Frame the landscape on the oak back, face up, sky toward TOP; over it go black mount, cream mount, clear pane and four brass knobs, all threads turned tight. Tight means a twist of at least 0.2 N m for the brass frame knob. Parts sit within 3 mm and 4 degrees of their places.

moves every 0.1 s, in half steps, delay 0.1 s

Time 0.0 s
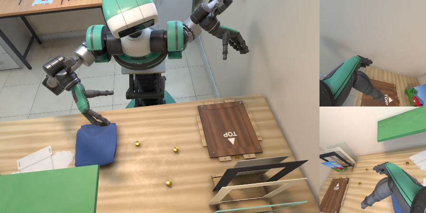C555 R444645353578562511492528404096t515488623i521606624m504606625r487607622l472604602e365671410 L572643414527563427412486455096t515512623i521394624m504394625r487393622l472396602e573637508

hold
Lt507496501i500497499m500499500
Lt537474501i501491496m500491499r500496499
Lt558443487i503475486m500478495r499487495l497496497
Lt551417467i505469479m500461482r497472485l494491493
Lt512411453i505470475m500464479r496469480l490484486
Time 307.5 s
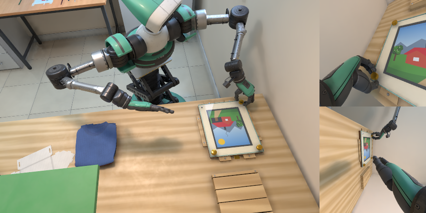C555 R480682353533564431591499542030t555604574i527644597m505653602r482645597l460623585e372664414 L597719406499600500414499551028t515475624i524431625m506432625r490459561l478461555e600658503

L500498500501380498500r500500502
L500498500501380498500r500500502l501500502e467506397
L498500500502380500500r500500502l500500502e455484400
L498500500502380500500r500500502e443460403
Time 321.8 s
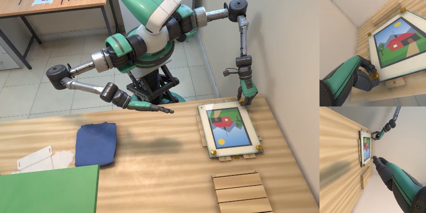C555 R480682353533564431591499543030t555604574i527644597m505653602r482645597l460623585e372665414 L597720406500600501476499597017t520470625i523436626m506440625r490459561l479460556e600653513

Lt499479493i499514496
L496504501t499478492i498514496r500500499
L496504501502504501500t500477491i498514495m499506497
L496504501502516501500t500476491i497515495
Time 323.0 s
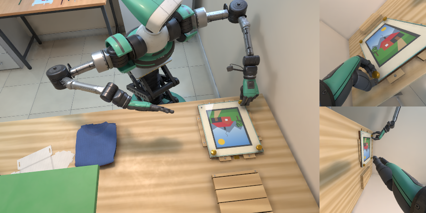C555 R480682353533564431591499542030t555604574i527644597m505653602r482645597l460623585e372665414 L598720406500600499500501600013t516467624i523435625m506444624r490458559l478460554e600655514

L494504499502522500500t501468486i497522492m500506497l501500499
Lt501467485r500499499
Lt509471487i496524491m500504499
Lt511477489i498518494m499509496r500499499l500499499
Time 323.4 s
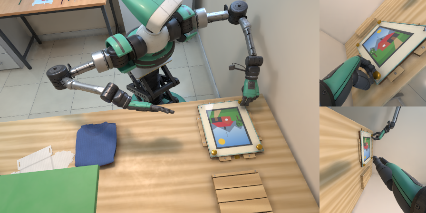C555 R480682353533564431591499542030t555604574i527644597m505653602r482645597l460623585e372665414 L598720405500600499512501599000t506456620i523439625m506446622r490458557l479459552e600656513

Lt511481491i498516495
Lt510491496i498509497m499506497r500501501l500500501
L490504509502500501500t508509502i499497499m501494500r500500503e499490502
L490504509502498501500t506523505i500488501m501485502r500501505l501503506e499490502
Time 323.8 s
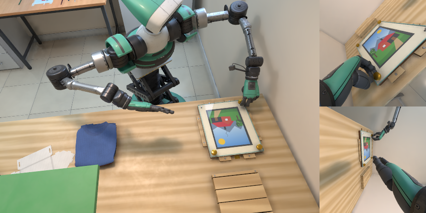C555 R480682353533564431591499542030t555604574i527644597m505653602r482645597l460623585e372665414 L598720405500600499512501599000t507453619i523441625m505444623r490458557l478458552e600656512

Lt506526505i500487500m501485502r500502507l501502506e499496504
L489504507500498500500t508528505i501487501r500502506
L496504501t508515501i501489500l500500503
L500504498502496500500t503503500m500498500r500500502
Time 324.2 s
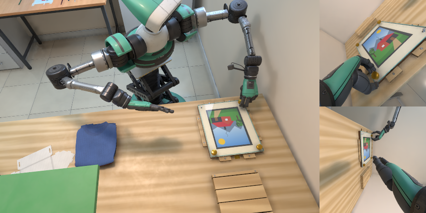C555 R480682353533564431591499542030t555604574i527644597m505653602r482645597l460623585e372664414 L597720406500600499510501599036t513480624i523429625m506429625r490460565l479461558e600655513

Lt501497500i500494501r500500501
L500504500500498500500i500496501m500498501
L500502502500496500500t499497500i500497501
L498502500502482500500
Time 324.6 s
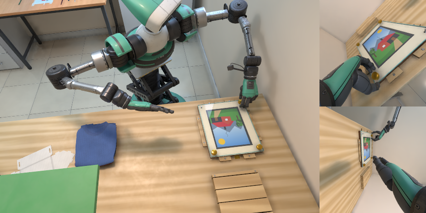C555 R480682353533564431591499542030t555604574i527644597m505653602r482645597l460623585e372664414 L597720406500600500509500600039t516480624i524425625m506428625r490460566l478461559e600655513

L496500499502464500500i500499501
L494500499500450500500i500501501
L498500500500446500500
L500500500500462500500i500502500m500501500
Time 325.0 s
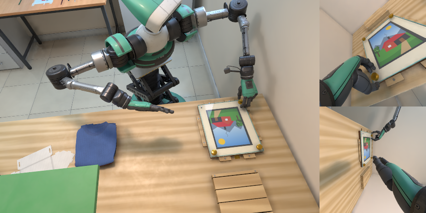C555 R480682353533564431591499542030t555604574i527644597m505653602r482645597l460623585e372664414 L596720406500600500481500598038t515479624i524425626m506427626r490460566l478461559e600653513

hold
L500500500501496498500i500502499
hold
L500500500500500500500
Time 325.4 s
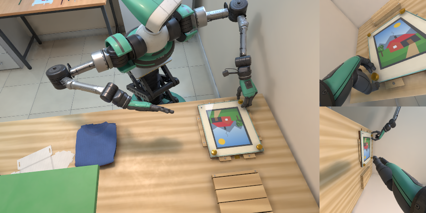C555 R480682353533564431591499542030t555604574i527644597m505653602r482645597l460623585e372664414 L597720406500600500469500595037t515479624i524427626m506428626r490460566l478461559e600652512

Li500501500
Lt500498500i500502500m500503500
L500500500t500493500i500507500m500508500
L500500500500502500500t500488500i500512500m500513500
